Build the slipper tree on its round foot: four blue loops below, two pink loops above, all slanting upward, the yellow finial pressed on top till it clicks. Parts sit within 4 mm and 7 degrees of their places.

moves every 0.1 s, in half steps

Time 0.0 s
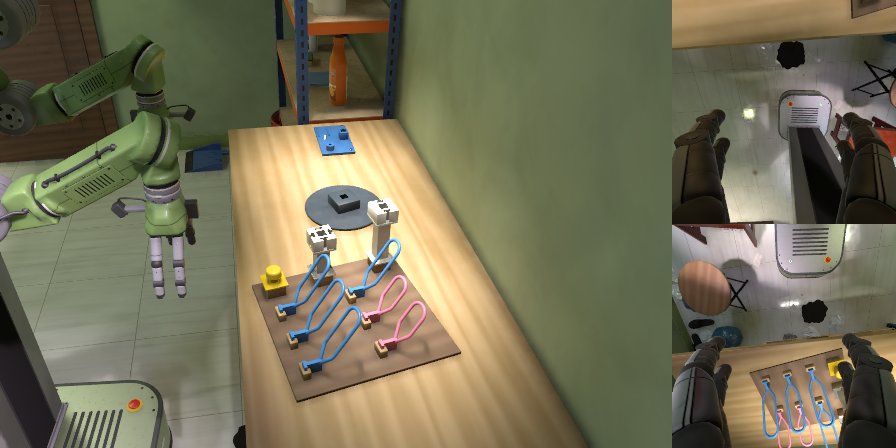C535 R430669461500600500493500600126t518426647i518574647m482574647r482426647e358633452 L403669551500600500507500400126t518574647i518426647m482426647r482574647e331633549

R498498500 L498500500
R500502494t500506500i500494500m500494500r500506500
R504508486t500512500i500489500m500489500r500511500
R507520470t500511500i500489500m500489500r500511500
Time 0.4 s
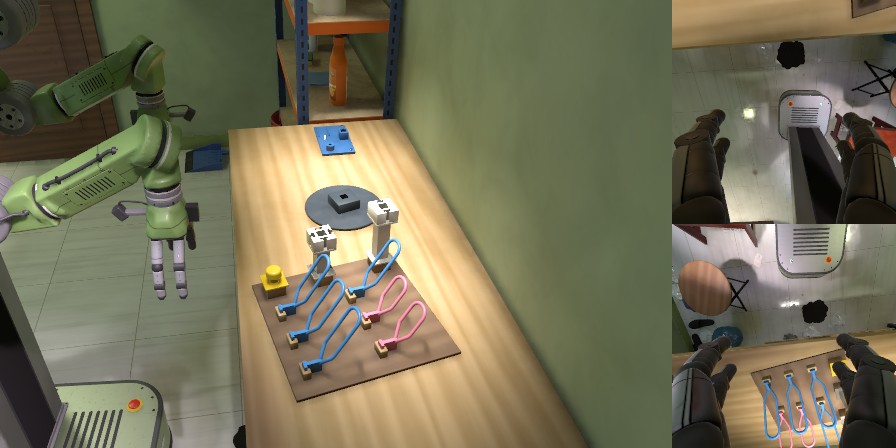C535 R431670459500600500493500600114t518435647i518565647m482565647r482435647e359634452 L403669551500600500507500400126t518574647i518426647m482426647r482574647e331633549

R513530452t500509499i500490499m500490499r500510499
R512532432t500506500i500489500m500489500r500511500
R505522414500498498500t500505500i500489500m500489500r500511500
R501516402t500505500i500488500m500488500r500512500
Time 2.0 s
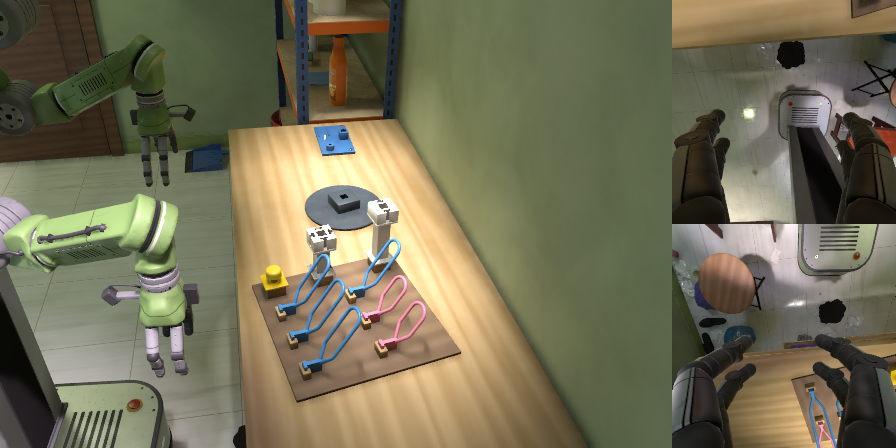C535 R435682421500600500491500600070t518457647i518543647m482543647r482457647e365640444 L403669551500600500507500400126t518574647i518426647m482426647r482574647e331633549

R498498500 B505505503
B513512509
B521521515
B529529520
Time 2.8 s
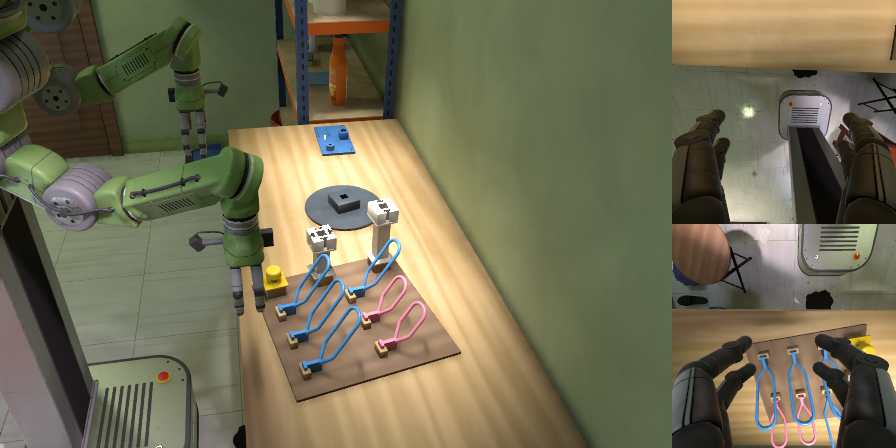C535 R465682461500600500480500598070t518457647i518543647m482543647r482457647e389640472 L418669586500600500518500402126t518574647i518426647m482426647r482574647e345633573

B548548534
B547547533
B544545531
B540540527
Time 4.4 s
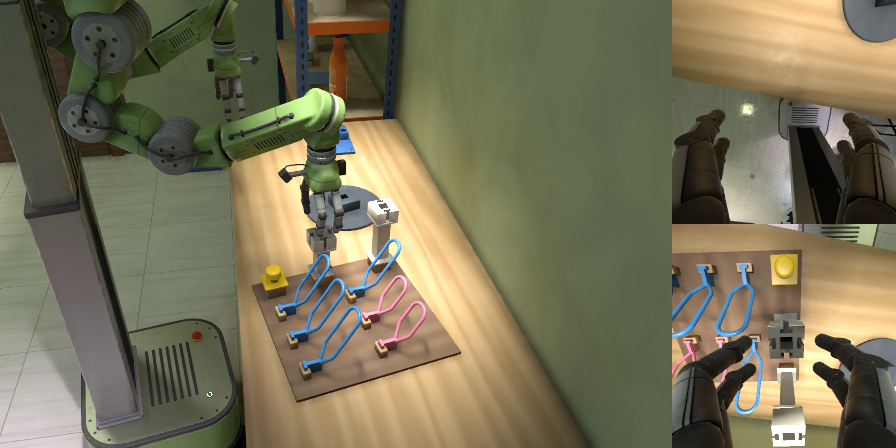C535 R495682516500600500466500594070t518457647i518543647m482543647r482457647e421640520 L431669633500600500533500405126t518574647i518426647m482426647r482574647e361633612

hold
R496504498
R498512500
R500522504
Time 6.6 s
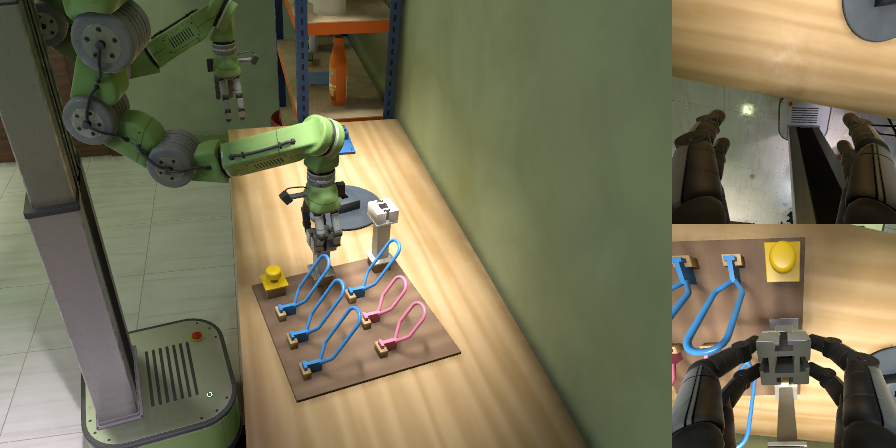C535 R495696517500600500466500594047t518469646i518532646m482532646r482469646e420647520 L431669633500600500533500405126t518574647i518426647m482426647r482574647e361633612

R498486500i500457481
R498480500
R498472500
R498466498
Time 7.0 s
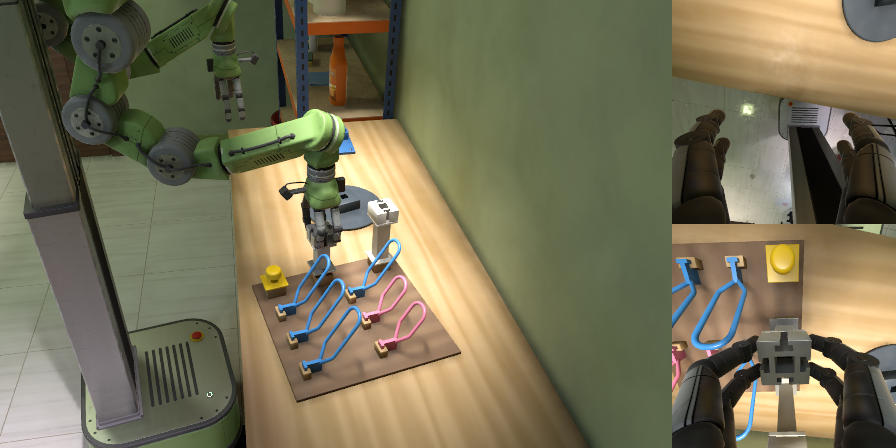C535 R495692517500600500466500594047t518469646i518532646m482532646r482469646e420646520 L431669633500600500533500405126t518574647i518426647m482426647r482574647e361633612

R498466500
R498472500
R498478500
R498484500
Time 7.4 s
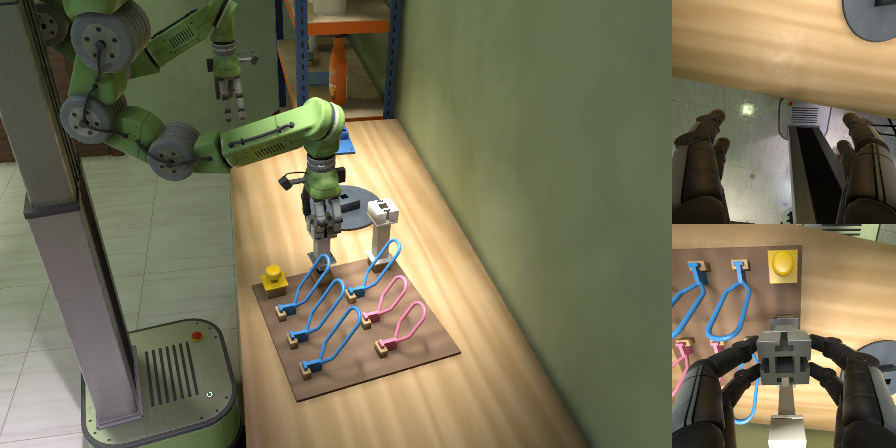C535 R495686517500600500466500594047t518469646i518532646m482532646r482469646e421643520 L431669633500600500533500405126t518574647i518426647m482426647r482574647e361633612

R498490500
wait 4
R496498500
hold
R496498500
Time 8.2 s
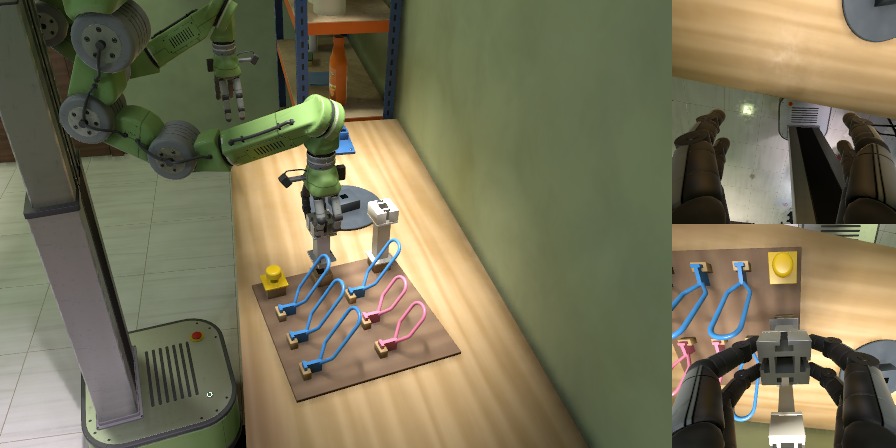C535 R495685517500600500466500594047t518469646i518532646m482532646r482469646e421642520 L431669633500600500533500405126t518574647i518426647m482426647r482574647e361633612

hold
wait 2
R498492510
R499486526
R504488554500498500500
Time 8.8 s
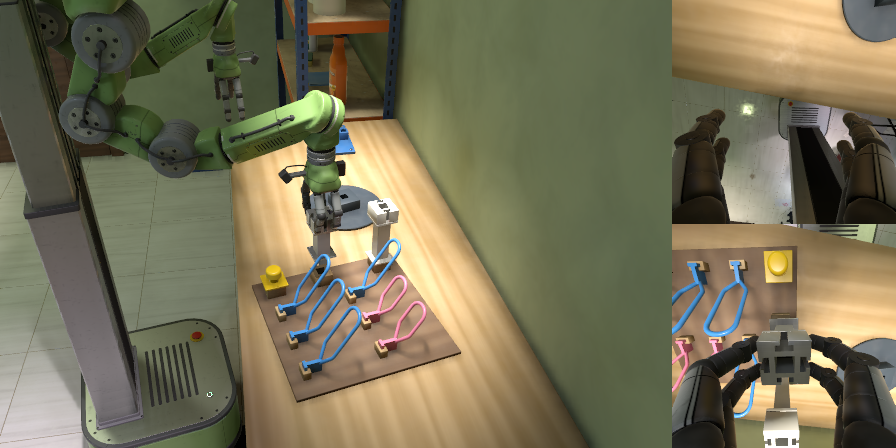C535 R495684520500600500466500594047t518469646i518532646m482532646r482469646e421642520 L431669633500600500533500405126t518574647i518426647m482426647r482574647e361633612

R508492582500496500500
R513496602500496500500
R515498610502496500500
R519498611502496500500
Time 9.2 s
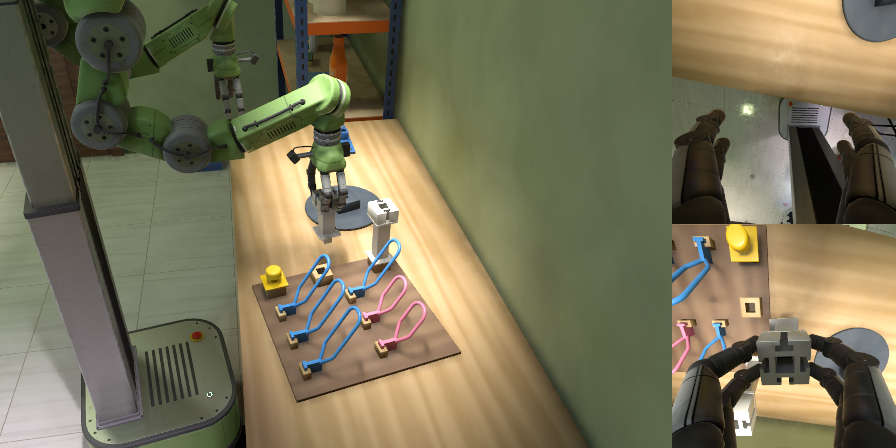C535 R499684541499600500463500593047t518469646i518532646m482532646r482469646e426642525 L431669633500600500533500405126t518574647i518426647m482426647r482574647e361633612

R519498611502496498500
R519498611502496498500
R519496611502496500500
R521494611502496500500
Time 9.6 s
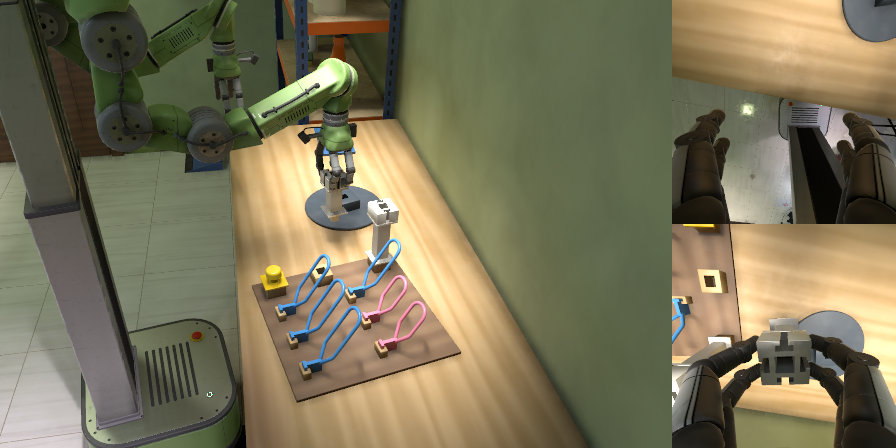C535 R503684562499600499460500592047t518469646i518532646m482532646r482469646e434641534 L431669633500600500533500405126t518574647i518426647m482426647r482574647e361633612

R521492609502496498500
R521490609502496498500
R521490607
R517492594502496498500
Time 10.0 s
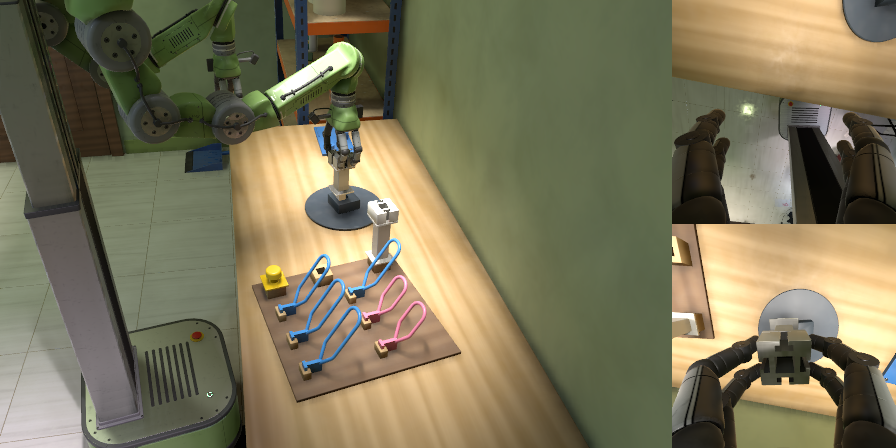C535 R508682587499600499458501591047t518469646i518532646m482532646r482469646e444637547 L431669633500600500533500405126t518574647i518426647m482426647r482574647e361633612

R510498574
R505506544
R502512516
R500514500
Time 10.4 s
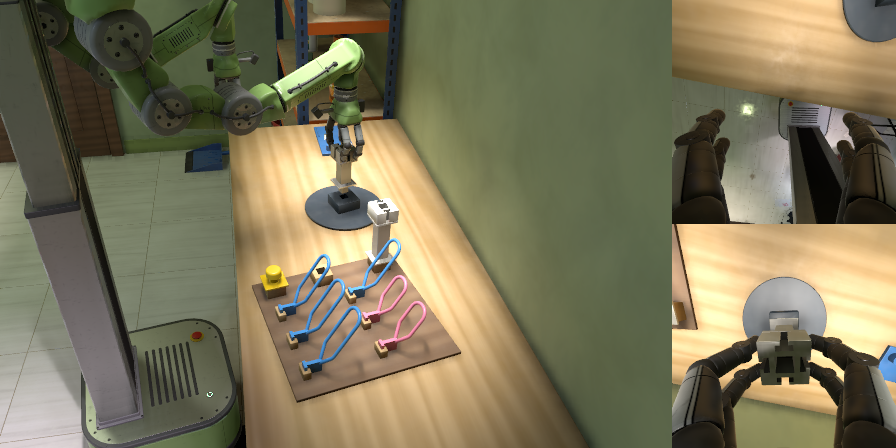C535 R510684596500600499457501590047t518469646i518532646m482532646r482469646e447635553 L430669633500600500533500405126t518574647i518426647m482426647r482574647e361633612

R498514496
hold
R500502498502500500500
hold
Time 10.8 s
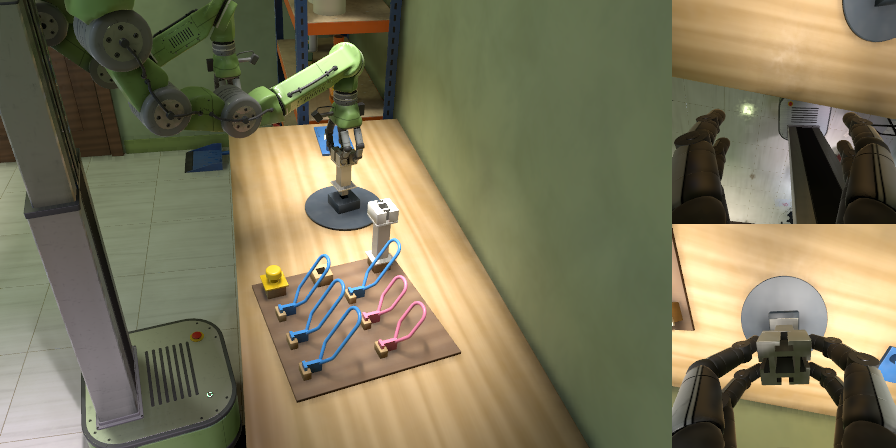C535 R510686595500600500457500590047t518469646i518532646m482532646r482469646e447636552 L430669633500600500533500405126t518574647i518426647m482426647r482574647e361633612

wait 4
R498498496
hold
hold
hold
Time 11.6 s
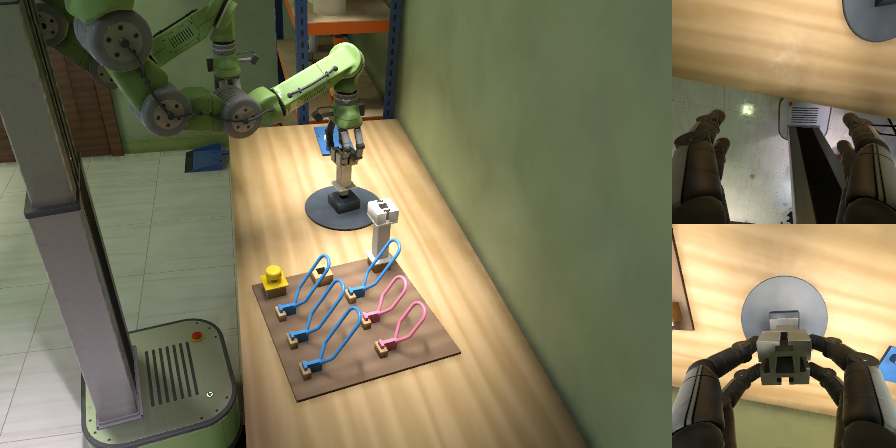C535 R510686595500600500457500590047t518469646i518532646m482532646r482469646e447636552 L430669633500600500533500405126t518574647i518426647m482426647r482574647e361633612

R500502500
R500506502498498500500
R500504502
R500500502
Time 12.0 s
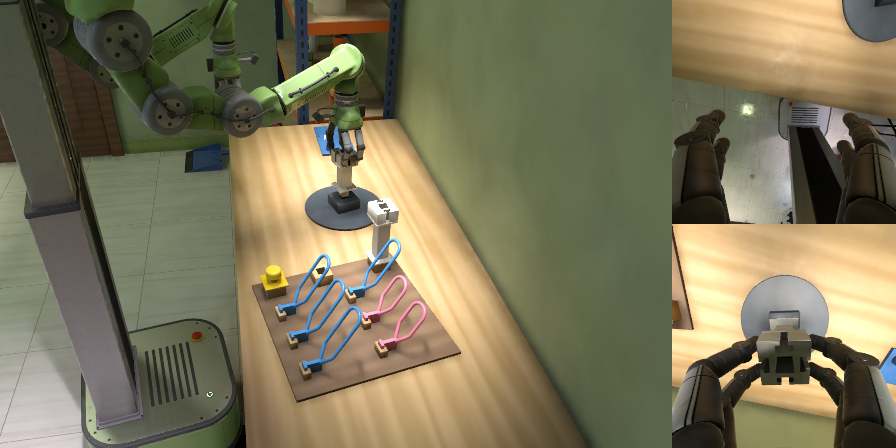C535 R510687596500600499456500590047t518469646i518532646m482532646r482469646e447636553 L430669633500600500533500405126t518574647i518426647m482426647r482574647e361633612

hold
hold
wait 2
R498500498
R498504498
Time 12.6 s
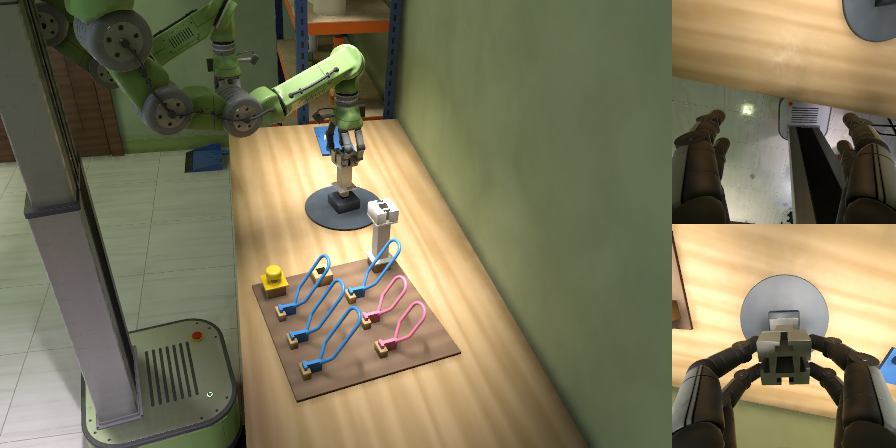C535 R510687596500600499456500590047t518469646i518532646m482532646r482469646e447636553 L430669633500600500533500405126t518574647i518426647m482426647r482574647e361633612

R498510498
R498512498
R498514498
R498516498
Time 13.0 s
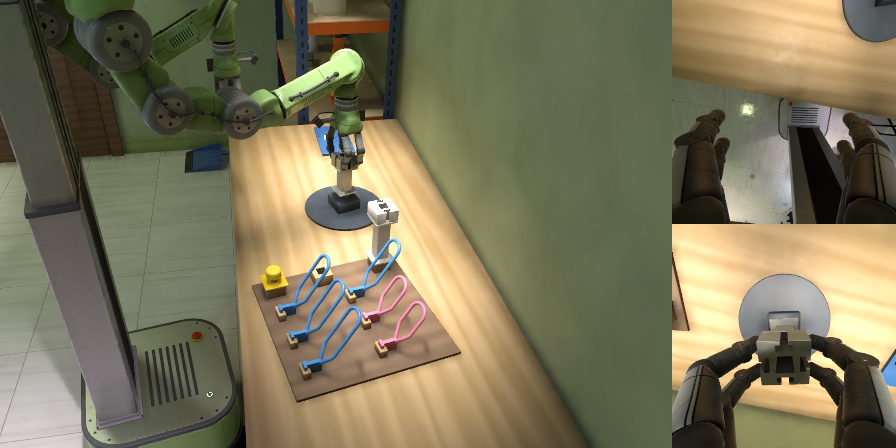C535 R510690596500600499456500590047t518469646i518532646m482532646r482469646e447637553 L431669633500600500533500405126t518574647i518426647m482426647r482574647e361633612

R498518498502500500500
R498518498
R498516498
R498512498
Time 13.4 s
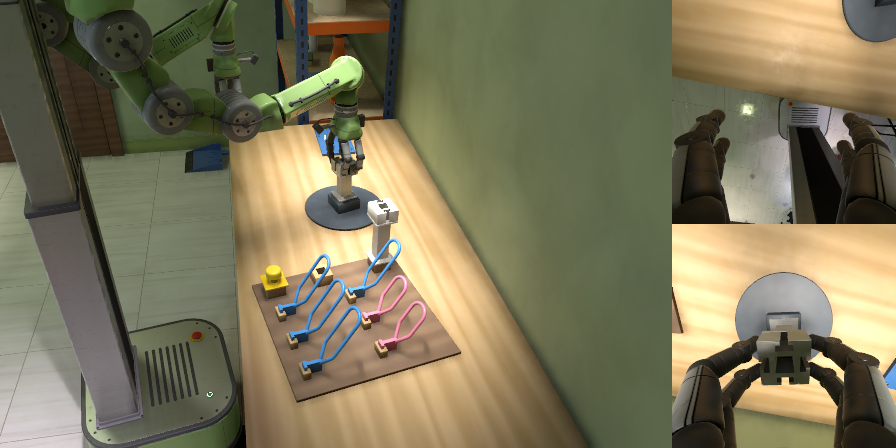C535 R510694596500600500456500590047t518469646i518532646m482532646r482469646e447639552 L431669633500600500533500405126t518574647i518426647m482426647r482574647e361633612

R498508498
R498504498
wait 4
R498500498
hold
hold
Rt500516496i500476494m500476494r500523494
Rt500500501i500499500m500499500r500501500
R498496498t500499500i500501500m500501500r500499500
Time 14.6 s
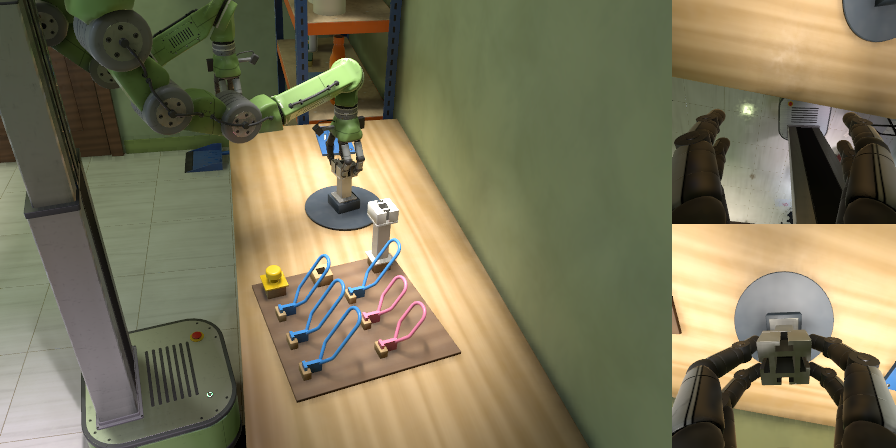C535 R510695596500600500456500590049t518468646i518533646m482533646r482468646e447639552 L430669633500600500533500405126t518574647i518426647m482426647r482574647e361633612

R498490498t500499500i500501500m500501500r500499500
R498480498t500499499i500501500m500501500r500499500
R498468498t500498500i500502500m500502500r500498500
R498458498t500491500i500508500m500508500r500491500
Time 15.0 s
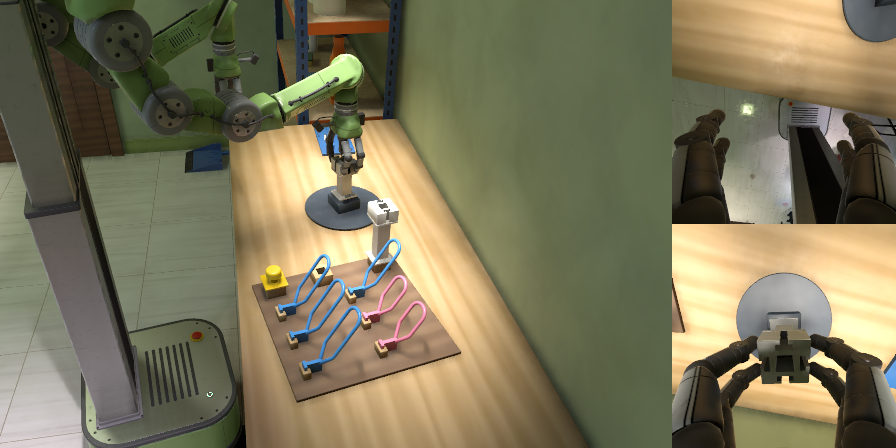C535 R510692596500600500456500590054t518466646i518535646m482536647r482466646e447638552 L431669633500600500533500405126t518574647i518426647m482426647r482574647e361633612

R496454496t500489500i500510500m500510500r500488500e502478500 Le502502500
R483462478m500508500r500491500
R471472455500502500500t500504500i500496500m500496500r500505500
R470486423t500512500i500488500m500488500r500512500
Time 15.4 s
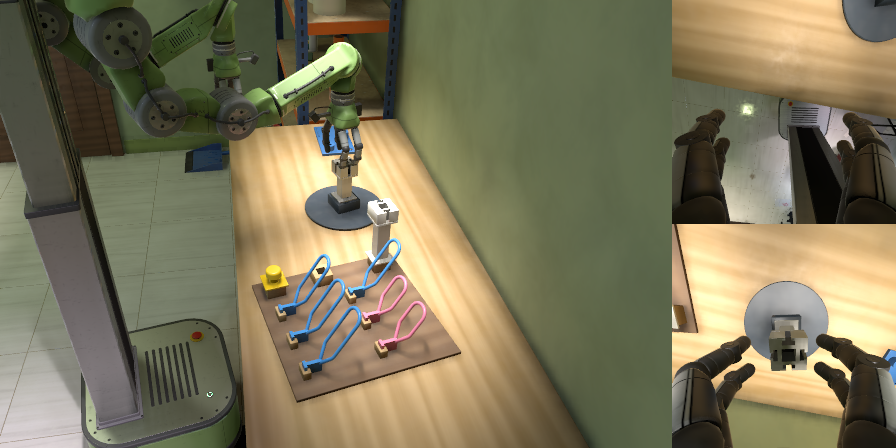C535 R507684591500600501457500590071t518457646i518543647m482543647r482457647e444637549 L431669633500600500532500405126t518574647i518426647m482426647r482574647e361634612

R483488398498504502500t500512500i500488500m500488500r500512500
R497488386t500511500i500488500m500488500r500511500
R507484384498504502500t500507499i500489498m500489498r500511498
R513482386498504502500t500501500i500499500m500498500r500502500
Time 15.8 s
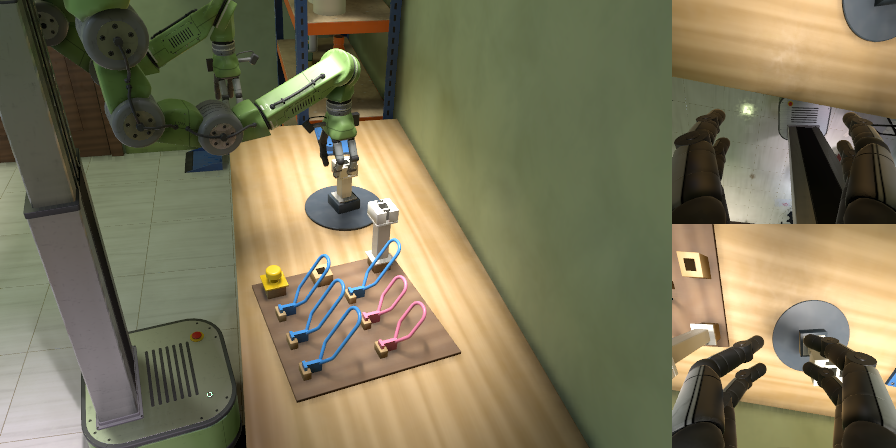C535 R506681570500600501459499591040t518472646i518528646m482528646r482472646e438639538 L430669633500600500533500405126t518574647i518426647m482426647r482574647e361633612

R513482386498504502500t500503499i500496499m500495499r500504499
R509482386498504502500t500513497i500483495m500483495r500517495
R503484386498504502500t500501501i500499501m500500501r500500501
R497486384498504502500i500504502
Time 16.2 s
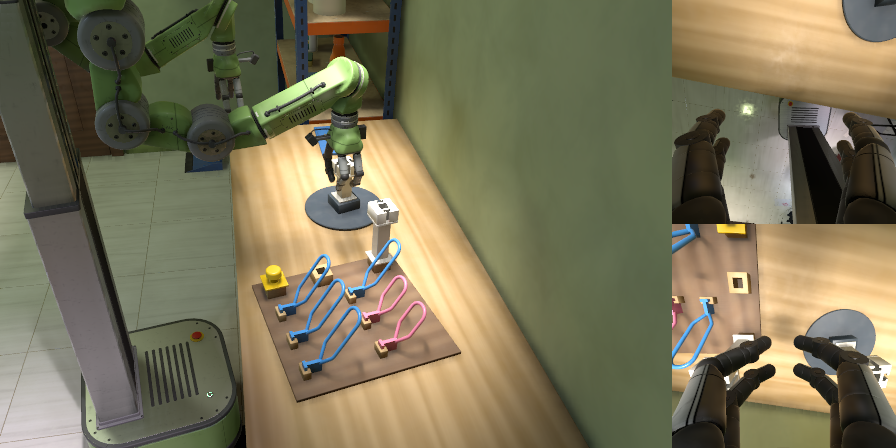C535 R508678546499600501461499592022t518479645i518518644m482518644r482483644e436638529 L431669633500600500533500405126t518574647i518426647m482426647r482574647e361633612

R491490386498504502500m500509503
R481498391498504502500
R473504395r500498500
R463512399498502500500
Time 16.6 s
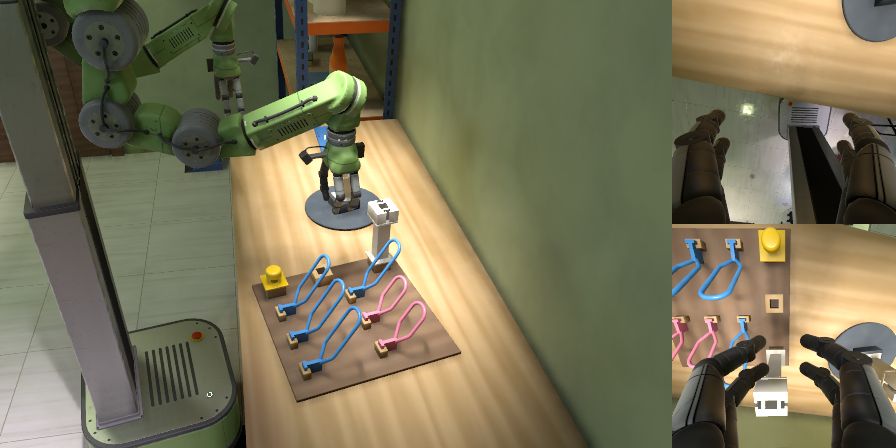C535 R504677523498600501464499593037t518473647i518526647m482526647r482474647e432637521 L431669633500600500533500405126t518574647i518426647m482426647r482574647e361633612

R455518405498502500500
R447526412496502502500
R444530418496502502500
R438540426
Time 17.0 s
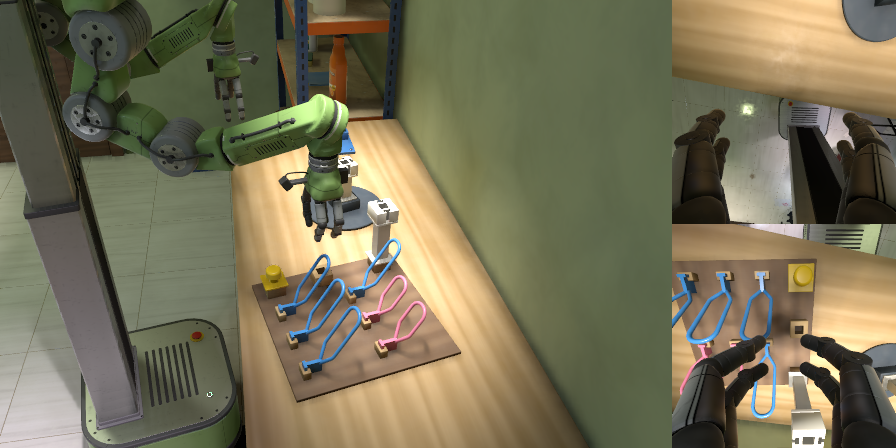C535 R494682505498600500465499594037t518473647i518526647m482526647r482473647e422640517 L430669633500600500533500405126t518574647i518426647m482426647r482574647e361633612

R434546432498502500500
R434552440
R434558446
R435566452
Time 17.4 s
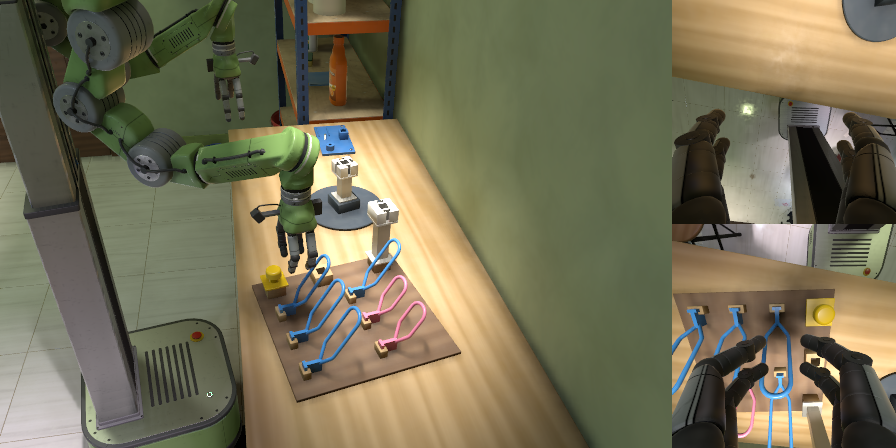C535 R481693492498600499466500594038t518473647i518526647m482526647r482473647e411646517 L430669633500600500533500405126t518574647i518426647m482426647r482574647e362633612

R439574460
R453580471
R469578483498502502500
R488560492
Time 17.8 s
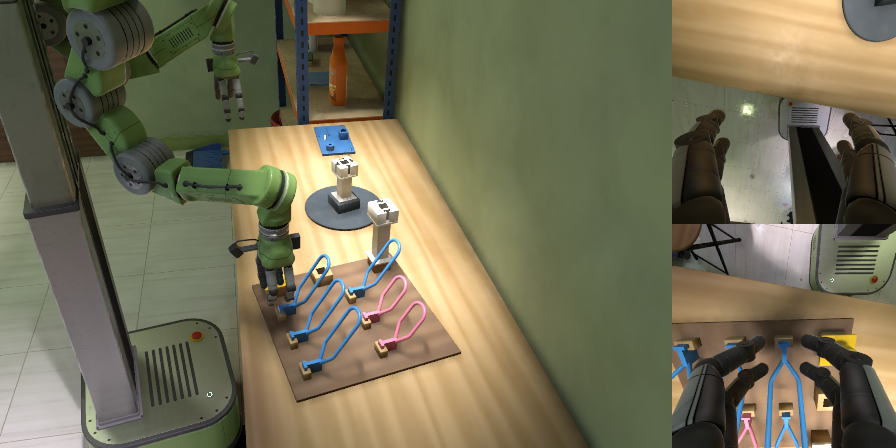C535 R471709485497600499466500594038t518473647i518526647m482526647r482473647e404652519 L430669633500600500533500405126t518574647i518426647m482426647r482574647e362633612

R498540500500500500500
R502518502
R500506502
hold
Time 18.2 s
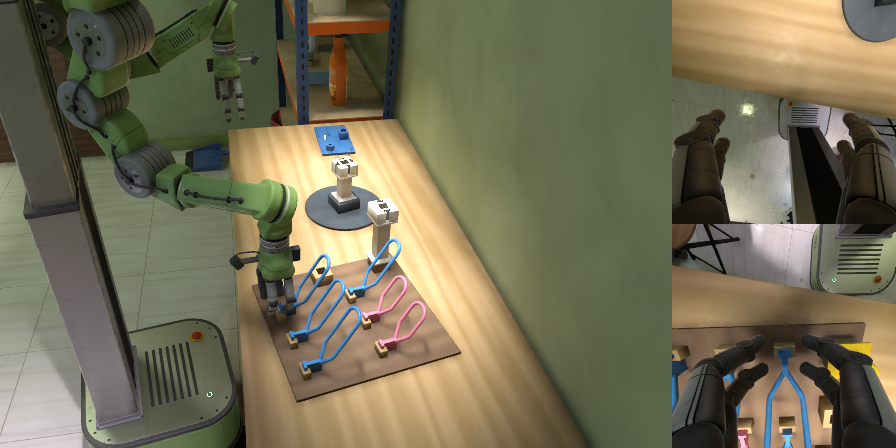C535 R471715485497600499466499594038t518473647i518526647m482526647r482473647e404654519 L431669633500600500533500405126t518574647i518426647m482426647r482574647e362633612

R498498500
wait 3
R500498502
hold
hold
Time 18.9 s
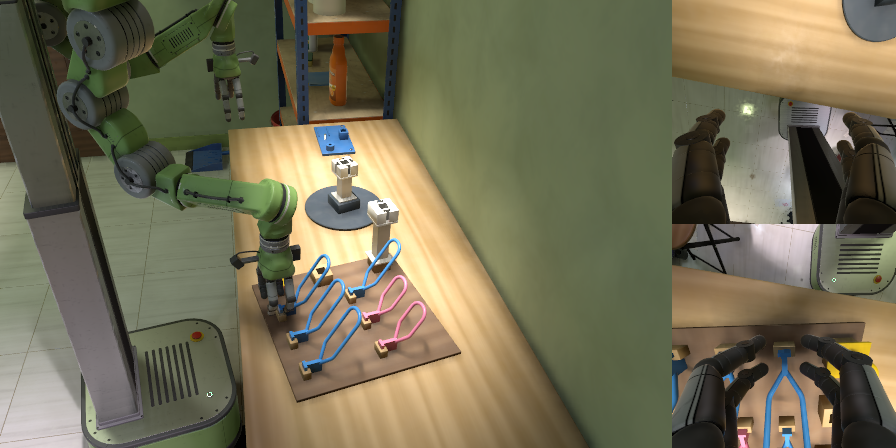C535 R471714485497600499466500594038t518473647i518526647m482526647r482473647e404654519 L430669633500600500533500405126t518574647i518426647m482426647r482574647e362633612

hold
R504504502
R512508506498498500500
R520514507
R526516509
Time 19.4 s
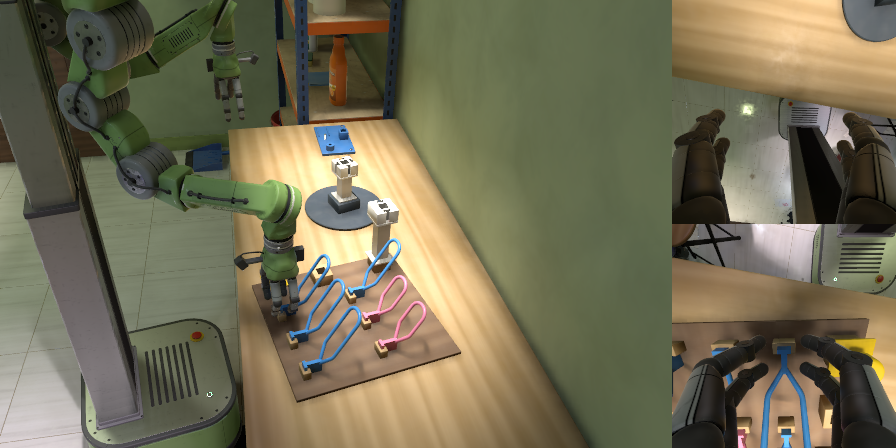C535 R474716486497600498465500594038t518473647i518526647m482526647r482473647e405654518 L430669633500600500533500405126t518574647i518426647m482426647r482574647e362633612

R526518511
R528516511t500503500i500497500m500497500r500503500
R526514511t500503499i500495499m500495499r500505499
R522510509t500511497i500484496m500484496r500515496
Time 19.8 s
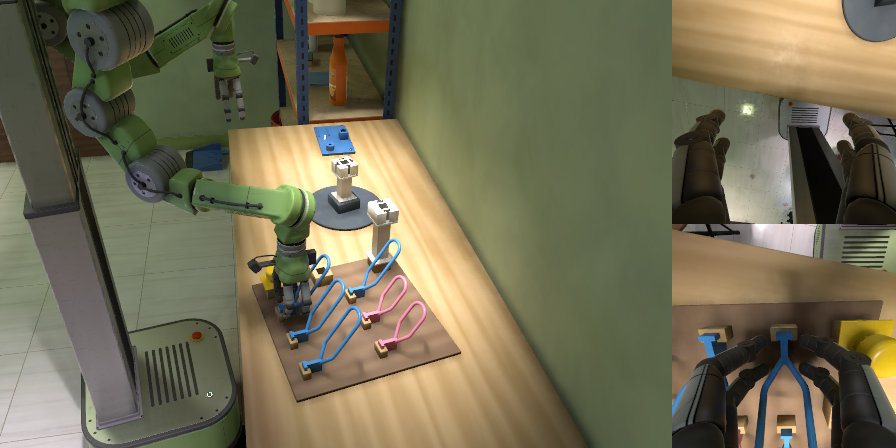C535 R480720488496600498465500594033t518475647i518524647m482524647r482475647e410655517 L431669633500600500533500405126t518574647i518426647m482426647r482574647e362634612

R514510506t500505500i500496500m500496500r500504500
R508510504t500503501i500497501m500497501r500503501
Rt500502502i500500502m500500502r500501502
Rt500502499i500497499m500497499r500503499
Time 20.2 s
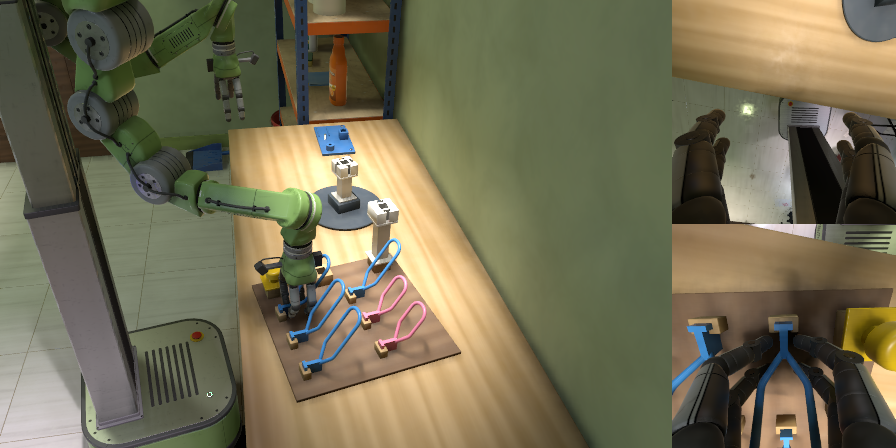C535 R482722489497600498465500594021t518481647i518518647m482518647r482481647e412656516 L431669633500600500533500405126t518574647i518426647m482426647r482574647e362634612

Rt500512495i500483493m500483493r500517493
Rt500502500i500498500m500498500r500502500
Rt500501502i500499502m500499502r500500502
Rt500494503i500506503m500502504r500498504
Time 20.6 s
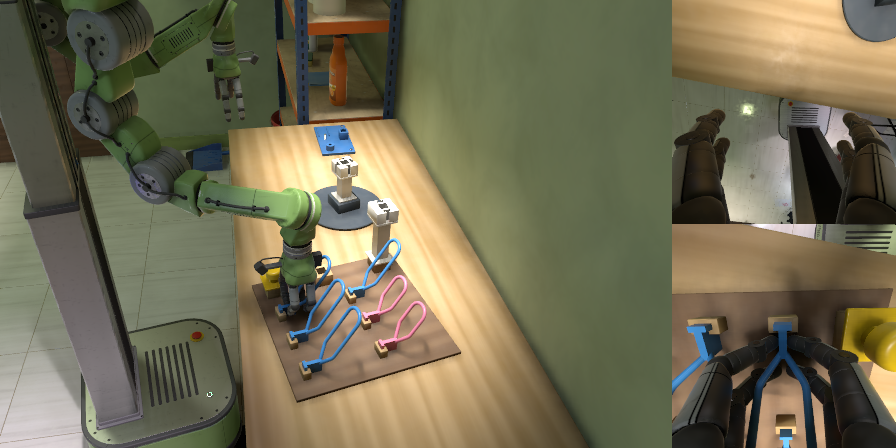C535 R482722489497600498465500594010t518486646i518512646m482511645r482488645e412656516 L430669633500600500533500405126t518574647i518426647m482426647r482574647e362633612

Rm500498501r500502501
Rt500497500m500495500r500504500
Rm500495500r500505500
Rm500495500r500505500
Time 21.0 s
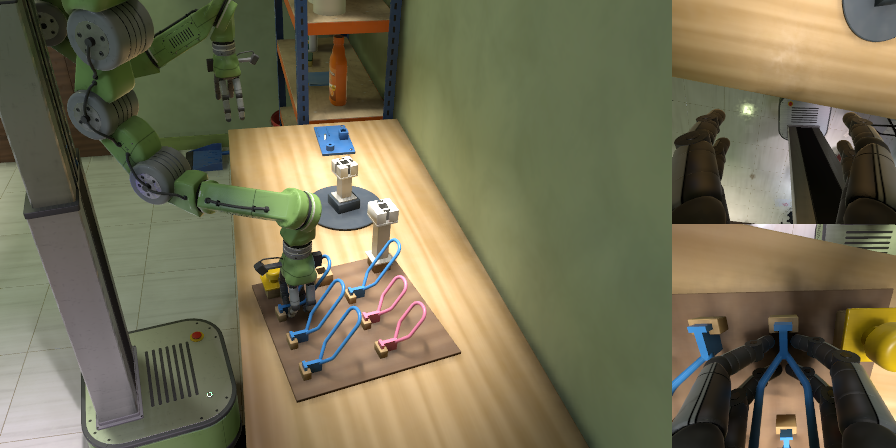C535 R482722489497600498465500594018t518482647i518516647m482508647r482491647e412656516 L431669633500600500533500405126t518574647i518426647m482426647r482574647e362633612

Rm500496500r500505500
Rt500507497i500489496m500491495r500509495
Rt500519492i500474487m500476485r500524486
Rt500527486i500463477m500464473r500535474
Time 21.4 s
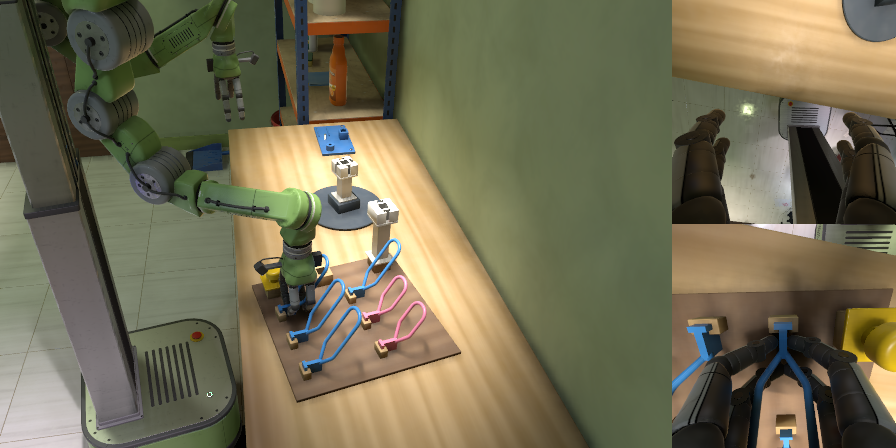C535 R482722490497600499465500594004t518489644i518509644m482505646r482494646e412656516 L431669633500600500533500405126t518574647i518426647m482426647r482574647e362633612

Rt500523487i500466477m500463472r500537473
Rt500519490i500470482m500467478r500533478
R500494500m500467477r500533478
R500486500t500520489i500469481m500466476r500534477
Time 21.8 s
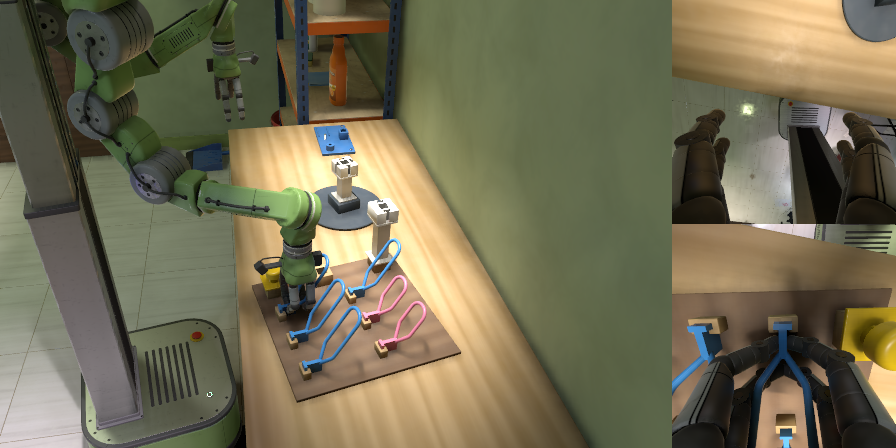C535 R482722490497600499466500594002t518490644i518508644m482504645r482495645e412656516 L431669633500600500533500405126t518574647i518426647m482426647r482574647e362633612

R498478500i500469480r500534476
R498470500t500522487i500466477m500463472r500537473
R500468498
R498470500
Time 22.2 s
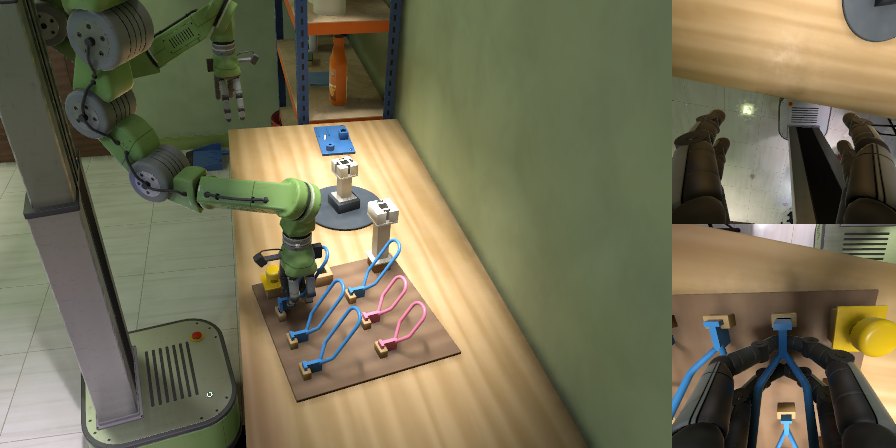C535 R482716489497600498466501594001t518490644i518508644m482504645r482495645e412654517 L430669633500600500533500405126t518574647i518426647m482426647r482574647e362633612

R498478500
R498486500
hold
hold
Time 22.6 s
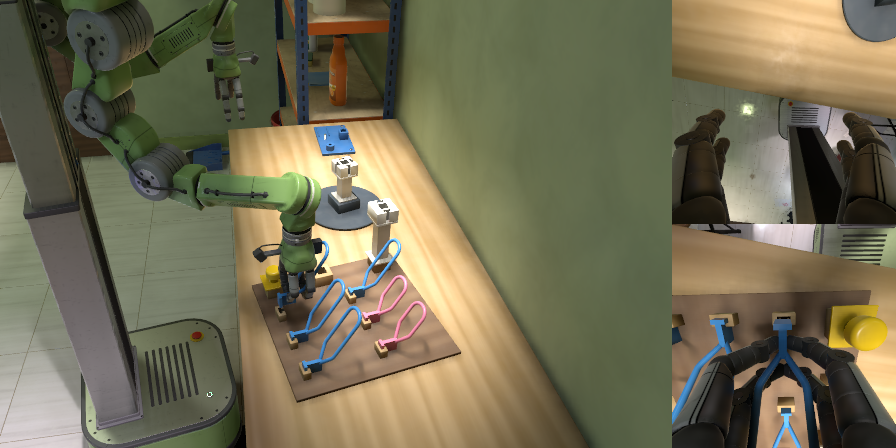C535 R482713489497600498465500594001t518490644i518508644m482504645r482495645e412654516 L431669633500600500533500405126t518574647i518426647m482426647r482574647e362633612

hold
R498490508500498500500
R498478516500492500500
R501464536500484500500
R502454556500476500500
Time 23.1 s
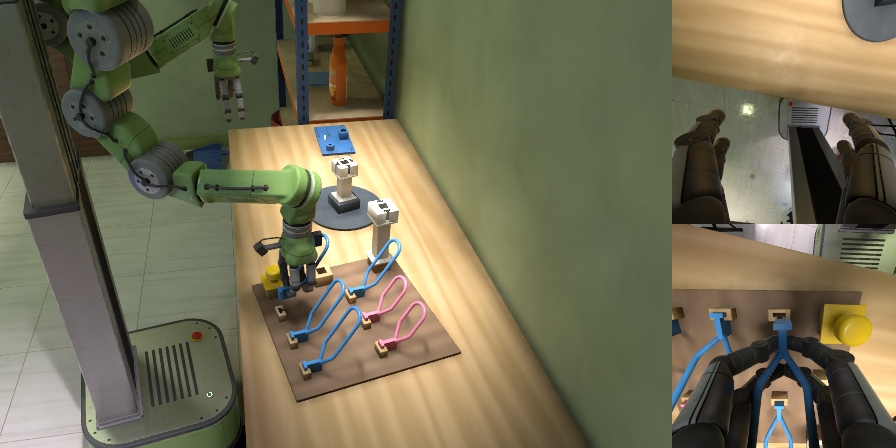C535 R482711492497600498462500592001t518490644i518508644m482504645r482495645e411652517 L431669633500600500533500405126t518574647i518426647m482426647r482574647e362633612

R504446576500466500500
R505444590500460502500
R507446598502458502500
R507452600502458502500
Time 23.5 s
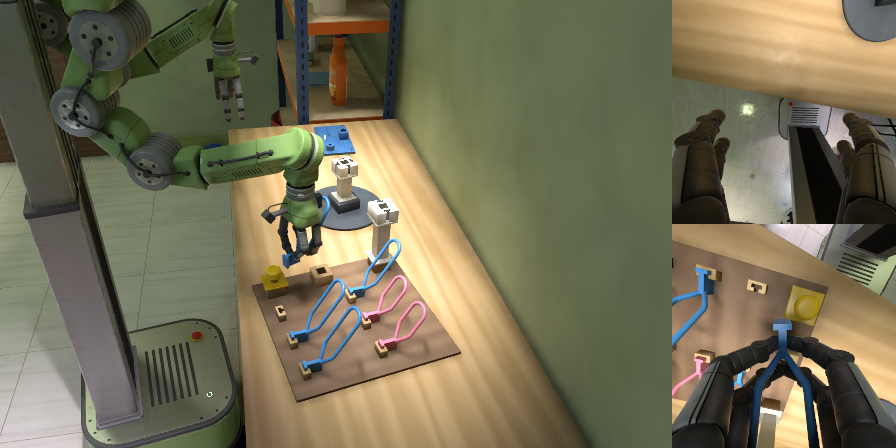C535 R484698511497600497437501578001t518490644i518508644m482504645r482495645e410649520 L430669633500600500533500405126t518574647i518426647m482426647r482574647e362633612

R511458598502458500500
R511462602502456500500
R513464608502454500500
R513464616502452500500
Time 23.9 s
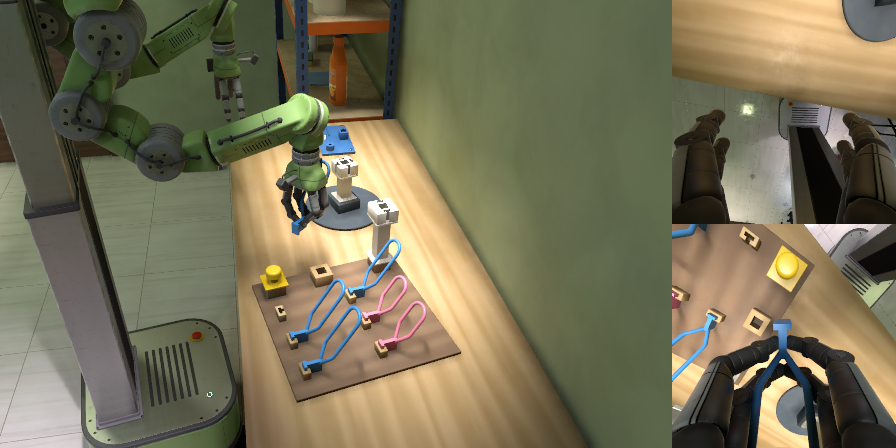C535 R487690532498600496416501554001t518490644i518508644m482504645r482495645e413645523 L430669633500600500533500405126t518574647i518426647m482426647r482574647e362633612

R516468622502452500500
R518472622502450500500
R520476623502450500500
R522478623502450500500
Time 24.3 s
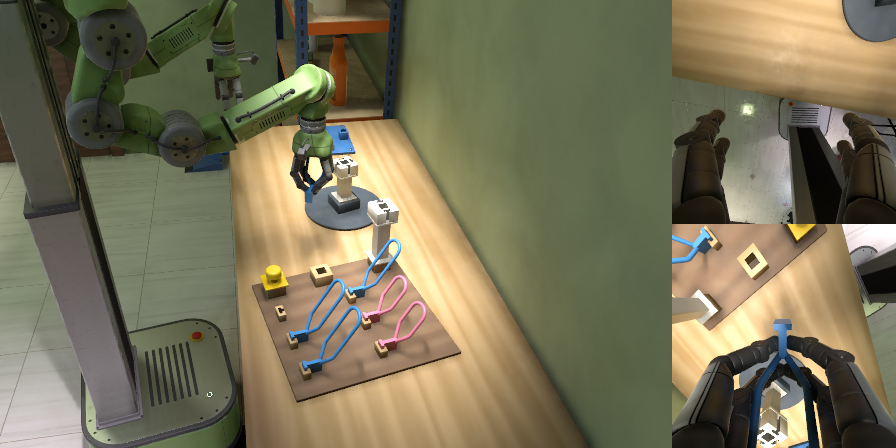C535 R491685557499600495402500522001t518490644i518508644m482504645r482495645e422640530 L431669633500600500533500405126t518574647i518426647m482426647r482574647e362634612

R524482623502452500500
R526484623502452500500
R526488621502452500500
R530488619502452500500
